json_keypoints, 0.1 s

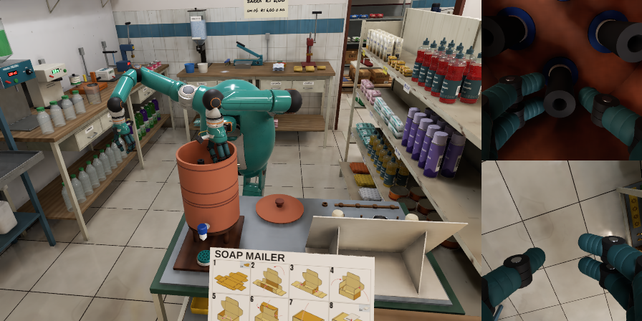R 307 -474 980, 0 0 -100, 2 100 0, 28, tips 0 -23 145, 12 22 146, -12 22 147. L 521 156 1117, -1 1 -100, -52 -85 0, 28, tips 0 23 146, 12 -22 147, -12 -21 146. Base. Camera 1433 622 1666, -81 -34 -47, -36 93 -4
{"right": {"points": [308.0, -473.5, 1099.8, 307.0, -497.9, 979.8, 307.9, -449.9, 979.7], "thumb": [0.0, -23.0, 145.1], "index": [11.5, 22.1, 146.4], "middle": [-11.5, 21.9, 146.7]}, "left": {"points": [521.7, 155.3, 1237.3, 508.7, 135.9, 1117.2, 533.5, 176.7, 1117.4], "thumb": [0.0, 23.2, 145.5], "index": [11.5, -22.2, 147.1], "middle": [-11.5, -21.2, 146.4]}, "base": [0.0, 0.0, 0.000]}

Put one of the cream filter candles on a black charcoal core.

{"right": {"points": [308.0, -473.3, 1099.7, 307.0, -497.7, 979.8, 307.9, -449.6, 979.6], "thumb": [0.0, -23.2, 145.0], "index": [11.5, 22.2, 146.4], "middle": [-11.5, 22.3, 146.7]}, "left": {"points": [521.7, 155.3, 1237.3, 507.8, 134.4, 1117.2, 534.4, 178.1, 1117.4], "thumb": [0.0, 23.9, 145.5], "index": [11.5, -24.5, 147.0], "middle": [-11.5, -23.5, 146.4]}, "base": [0.0, -0.1, 0.000]}
